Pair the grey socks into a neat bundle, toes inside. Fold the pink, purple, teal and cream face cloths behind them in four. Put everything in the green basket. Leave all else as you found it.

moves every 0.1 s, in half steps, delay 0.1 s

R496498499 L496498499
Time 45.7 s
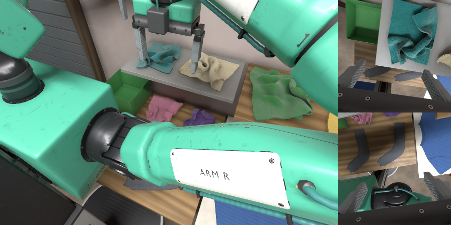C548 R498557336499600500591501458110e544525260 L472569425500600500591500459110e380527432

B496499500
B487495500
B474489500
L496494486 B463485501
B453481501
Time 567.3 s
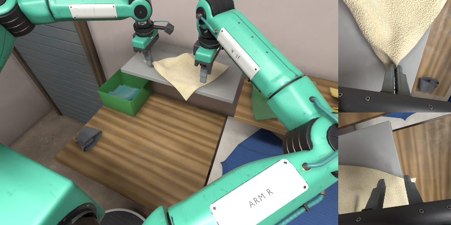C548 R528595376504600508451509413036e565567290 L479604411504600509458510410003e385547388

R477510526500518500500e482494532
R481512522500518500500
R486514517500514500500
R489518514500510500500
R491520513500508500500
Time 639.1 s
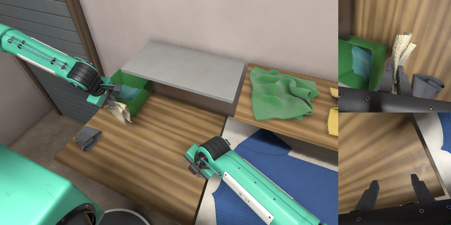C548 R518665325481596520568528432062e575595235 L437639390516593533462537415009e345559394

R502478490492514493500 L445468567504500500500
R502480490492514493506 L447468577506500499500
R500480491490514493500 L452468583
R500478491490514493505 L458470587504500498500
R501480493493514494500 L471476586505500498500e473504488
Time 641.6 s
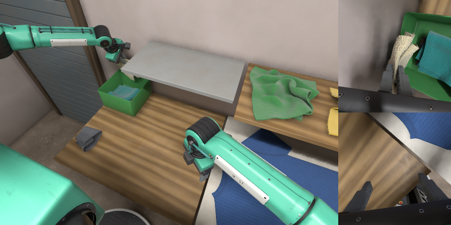C548 R520652320499600502542502409089e576592244 L438640469521587545464550421009e347572397

Le507498501
hold
hold
hold
hold
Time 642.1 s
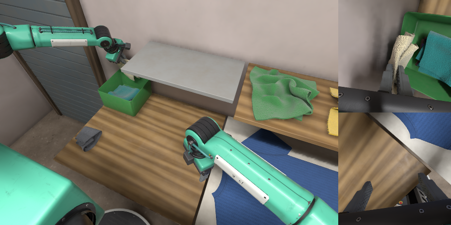C548 R520652320499600501542502409089e576591245 L438641469521587545464550421009e348571397

hold
L499502498502500499500
L499508498
L498516496502500499500
L498524495
L496530491504500498500
L494532487
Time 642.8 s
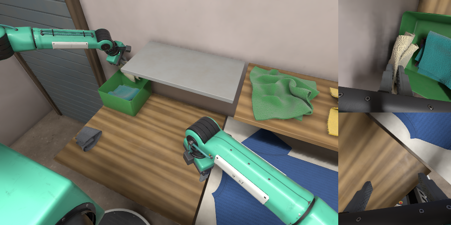C548 R520652320499600502542502409089e576591245 L438644469521586546464550421009e348573398

L490530483500500500500
L487530477496500502500e501508502
L488528473495500502500
L487526471495500502500
L484526470493500503500
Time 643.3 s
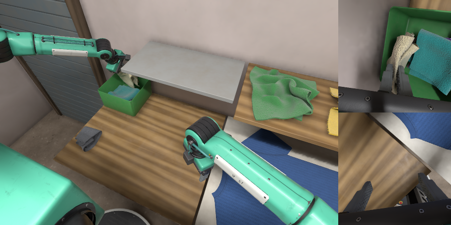C548 R520652320499600502542502409089e576591245 L436653464520587545464549421009e346576398

L485524467493500503500
L485522467493500503500
L484524470493500503500
L484524470491500504500
L486526469489500505500e503506501
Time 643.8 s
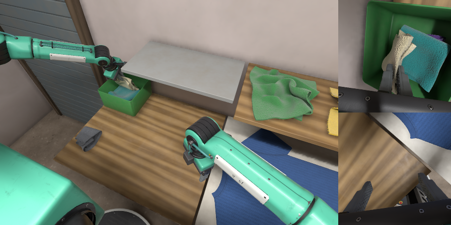C548 R520652320499600501542502409089e576591245 L432661456517590539463543418009e343578397

L486528469489500505500e503508501
L487528471491500504500e503508501
L488528473493500503500
L489528476495500502500
L488528479495500502500
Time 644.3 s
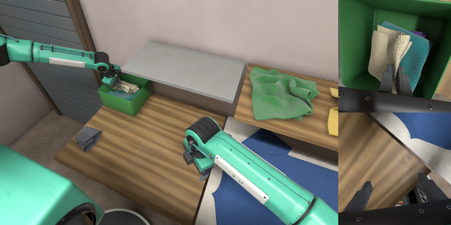C548 R520652320499600501542502409089e576592245 L429669448514594531461534414009e342580397

L490522483
L494516487
L497510493498500501500
hold
hold
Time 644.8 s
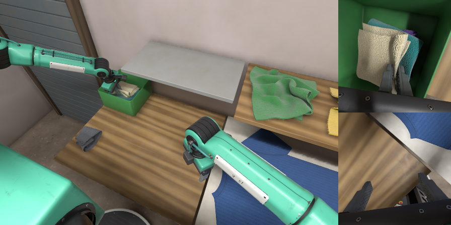C548 R520652320499600502542502409089e576591245 L427675445513595529461532414009e341582397

hold
L497498497
hold
L498498496502500499500
L498498496502500499504
L497498497502500499500
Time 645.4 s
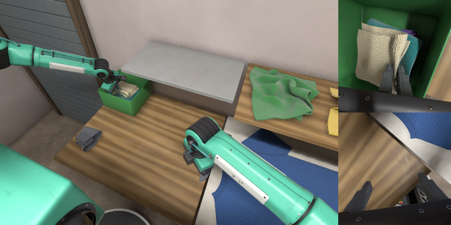C548 R520652320499600501542502409089e576592245 L427675444513595530461532414009e341582397

L497498497504500498506
L498498496504500498500
L498498496503500497508
L498498496503500497500
L497498497504500498509
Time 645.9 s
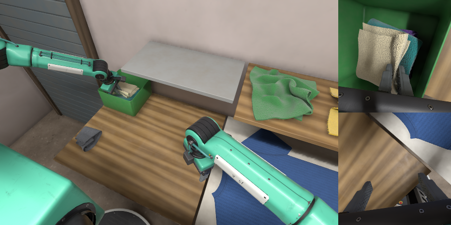C548 R520652320499600501542502409089e576592245 L427675444515593532462536415010e339582397

L497498497504500498500
L499498498505500498510
hold
L499498498504500498497
L497498499504500498500
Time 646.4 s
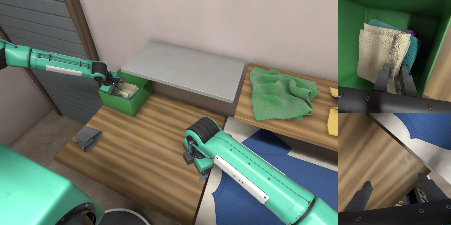C548 R520652320499600501542502409089e576592245 L427675444517592536462539416021e338583397

L497496499502500499508
L500494500502500499500
L500494500502500499513
L499494498
L499492498
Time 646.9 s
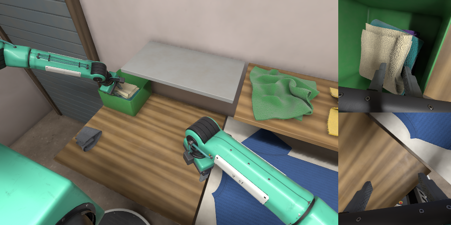C548 R520652320499600501542502409089e576592245 L427674444517591538462541417032e338583396

L498490495
L494488492498500501500
L494484492496500502500
L496482491496500502500
L496480491496502502500e502484499
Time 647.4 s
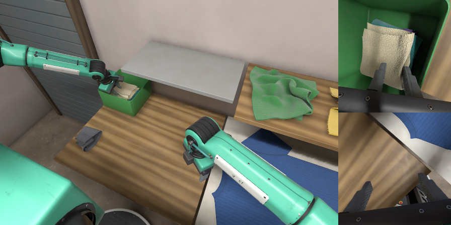C548 R520652320499600501542502409089e576592245 L426671443517592536462540416032e336581396

L497476493495500502500
L498474495493500503500
L498470496489500505504
L499466498487500506500
L502462499487500506500
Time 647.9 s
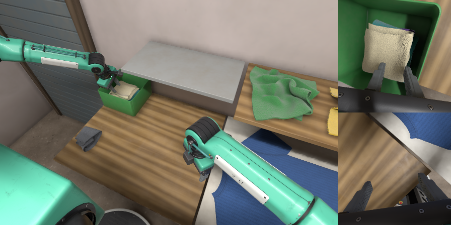C548 R520652320499600501542502409089e576592245 L425664442513595529461532414036e337577396

L503458501487500506500
L503454501487500506503
L501456502489500505500
L501460502491502504500e516484502
L501470502495500502500e516486502
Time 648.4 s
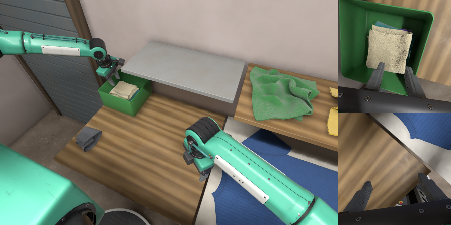C548 R520652320499600502542502409089e576592245 L426653443509598518459520411039e339573396

L501482502496500502500
hold
L499496498
hold
hold
L496496495500496500503
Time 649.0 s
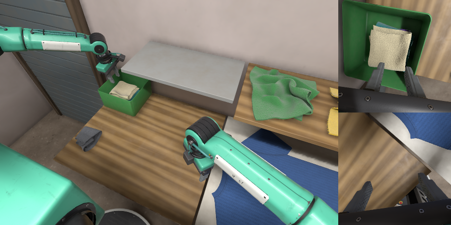C548 R520652320499600501542502409089e576592245 L427650443508599515459517410039e341571396

L491496491500492500506
L487494482498486501500
L481490473496480502506
L477490464496474502500
L476492461496470502505
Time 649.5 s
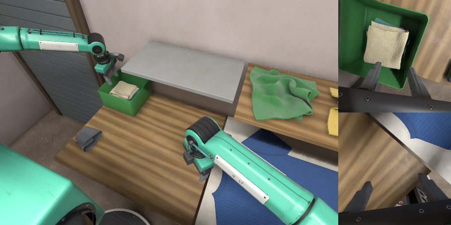C548 R520652320499600501542502409089e576592245 L424649439505599515468516406051e339570395

L473494460494468501500e484490494
L473494460494468501505e486486493
L474496457494468501500
L472500458496470500505
L470502459496470500500
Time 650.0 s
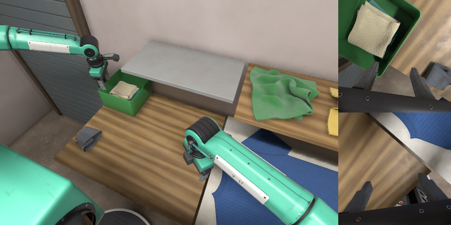C548 R520653320499600501542502409089e576592245 L418647429501599511498511401061e333566393

L470504459496468500505
L472506458496468500500
L473510460495470498504
L471512460495470498500e476502491
L468514459495468498505e475502489
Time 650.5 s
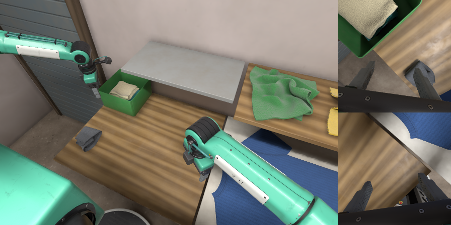C548 R520652320499600501542502409089e576592245 L410649418499600508527508404075e325567390

L470516459495468498500e475504489
L469520457495468498505
L469522457496470500500
L469524457496470500504
L471526456497468497500
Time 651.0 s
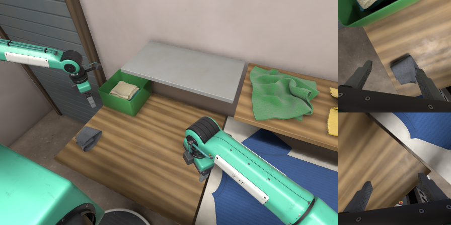C548 R519652320499600502542502409089e576592245 L402655406499600503555503417085e317569387

L471528456497468497505
L470534454497468499500
L470542452497470499506
L470554452498470501500e476542491
L472564453500468500503
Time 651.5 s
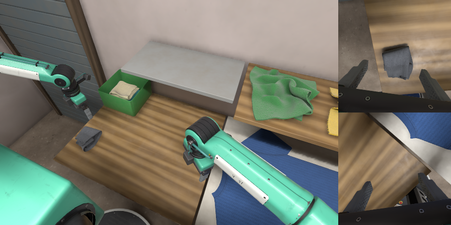C548 R520652320499600502542502409089e576592245 L394664394500600500577500437100e308575383

L474564457500472500500
L476556462500478500500
L485542472500484500500
L492524482500490500500
L496510491
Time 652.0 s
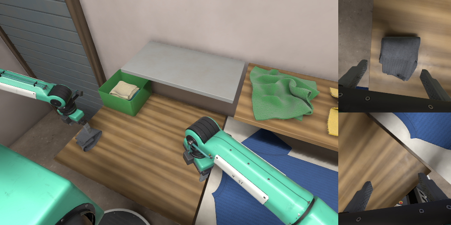C548 R519652320499600501542502409089e576592245 L388680384500600500590501457103e305584381

L498502496500498500503
hold
hold
hold
hold
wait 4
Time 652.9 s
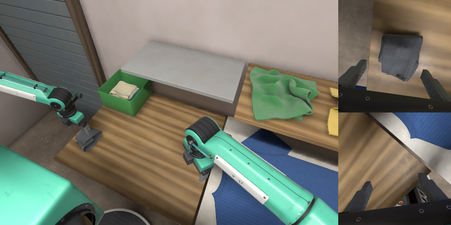C548 R519652320499600501542502409089e576592245 L388681383499600500591501459106e304585381

L500504500
L501510497
L502516495e502518504
Re501496502 L502524495499500498503e500530500
L502530495
L500530496
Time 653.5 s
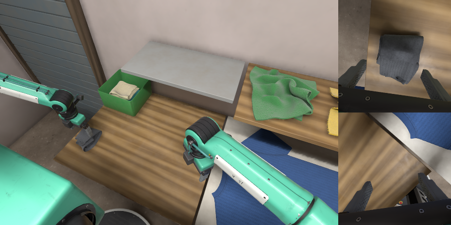C548 R520652320499600501542502409089e576591245 L388685382500600500591500459109e305589382

L500530496
L501526497
L499524498
L499524498
L499522498
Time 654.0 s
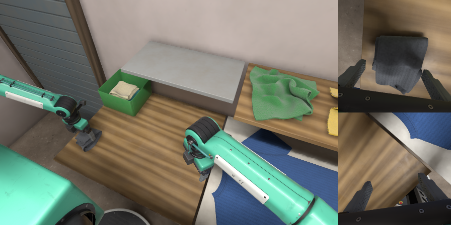C548 R520652320499600501542502409089e576591245 L389693382500600500591500459109e307593383

L499520498
L500516500
L499512498
L499508498
hold
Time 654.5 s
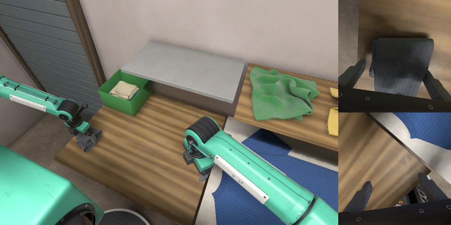C548 R520652320499600501542502409089e576591245 L389699382500600500591500459109e309596384

hold
hold
L499500498
L499502498
L497502499
L498502501
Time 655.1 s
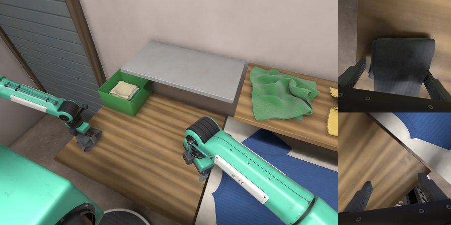C548 R520652320499600501542502409089e576591245 L389700382500600500591500459109e309596384

L499502498502500499496
L499502498
hold
hold
L499502498500500500496
hold
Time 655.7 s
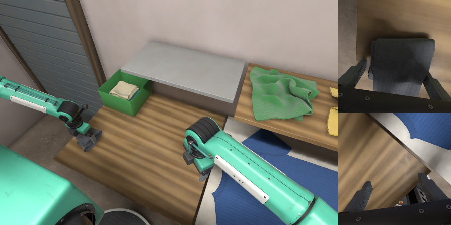C548 R520652320499600502542502409089e576591245 L389700382501600500591499459105e309596384

L497502499501500502496
hold
hold
hold
L497502499501500502496
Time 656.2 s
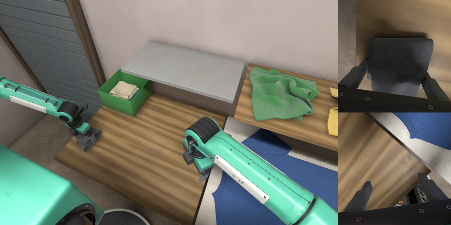C548 R520652320499600502542502409089e576591245 L389700382501600500591499459098e309597384

hold
L497502499501500502496
hold
L497502499501500502497
hold
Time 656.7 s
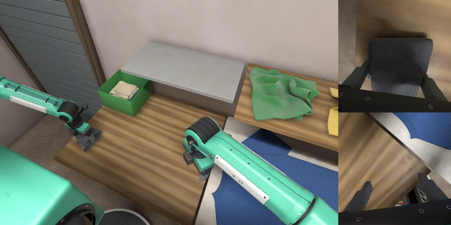C548 R520652320499600502542502409089e576591245 L389700382501600500591499459088e309597384

hold
hold
L497504499501500502496
hold
L496502500501500502496
hold
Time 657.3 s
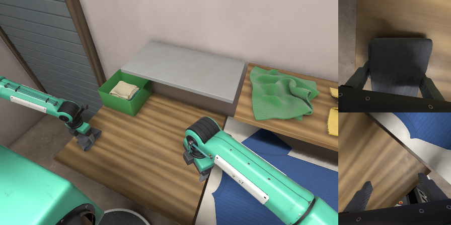C548 R520652320499600502542502409089e576591245 L389700382501600500591499459080e309597384

hold
hold
L497502499501500502496
hold
L497504499500500500496
hold
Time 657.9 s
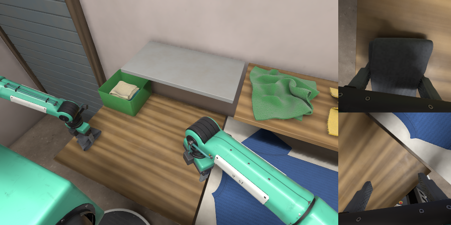C548 R520652320499600502542502409089e576591245 L389700382501600500591499459077e309596384

L497502499501500502497
hold
L497502499501500502496
hold
L497502499501500502496
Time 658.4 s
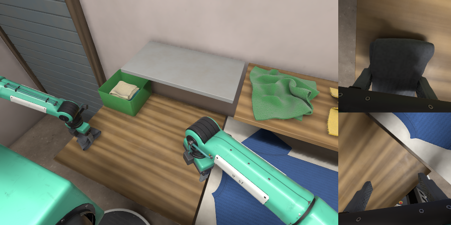C548 R520652320499600501542502409089e576591245 L389700382501600500591499459067e309597384

hold
L497504499
hold
L497502499501500502496
hold
L497502499501500502496
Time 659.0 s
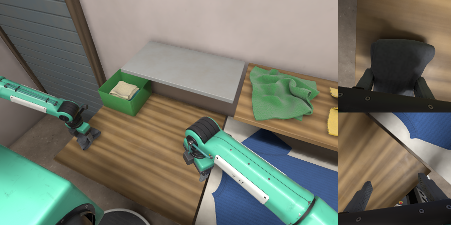C548 R520652320499600502542502409089e576591245 L389700382501600500591499459060e309597384

hold
L497504499500500500497
hold
L496502500501500502496
hold
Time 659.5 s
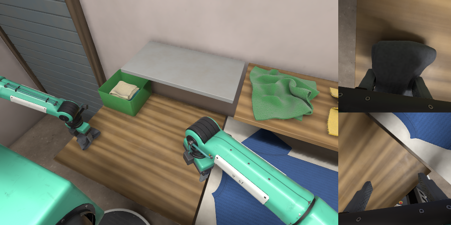C548 R520652320499600502542502409089e576591245 L389700382501600500591499459055e309597384

L497502499500500500496
hold
hold
hold
L499502498501502502496
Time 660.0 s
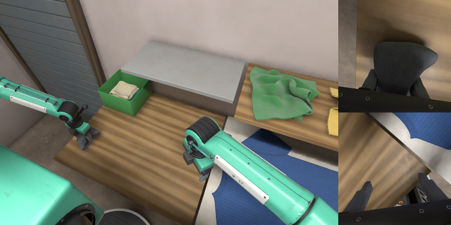C548 R520652320499600502542502409089e576591245 L389700382501600500591499459048e309597384

hold
L497502499501500502496
hold
L497502497500500500497
hold
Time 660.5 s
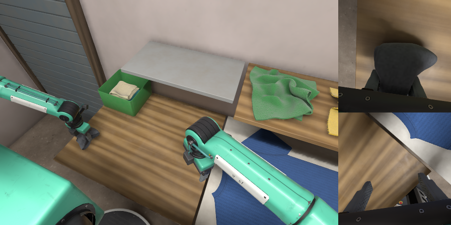C548 R520652320499600502542502409089e576591245 L389700382501600500591499458039e309597384

hold
L499502498
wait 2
L499502498500500500496
hold
L497502499501500502496
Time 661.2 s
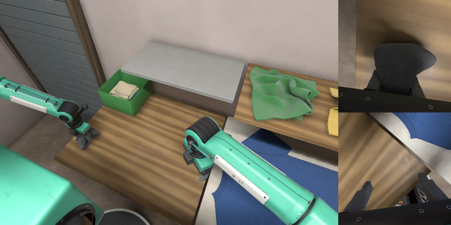C548 R520652320499600501542502409089e576591245 L389700382501600500591499458036e309597384

hold
hold
L497502499500500500496
hold
L497502499500500500496
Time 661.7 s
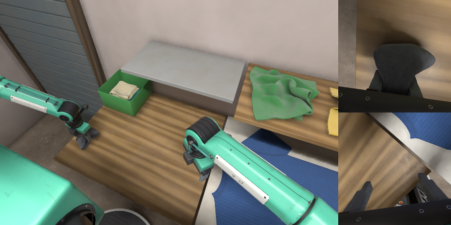C548 R520652320499600502542502409089e576591245 L389700382501600500591499458032e309597384

hold
L499502498501500502496
hold
L497502499500500500500
L497504499500500500496
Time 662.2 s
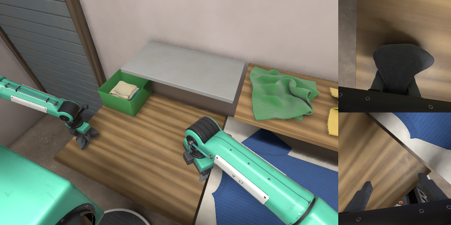C548 R520652320499600502542502409089e576591245 L389700382500600500591500459028e309597384

hold
hold
hold
L499502498500500500496
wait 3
L497504499500500500496
hold
L497502497500500500506
hold
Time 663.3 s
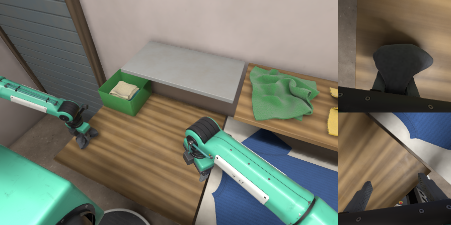C548 R520652320499600502542502409089e576591245 L389700382501600500591499459024e309597384

L499504498501500502506
L499498498500500500500
hold
L497500499500500500506
L499496498501500502500
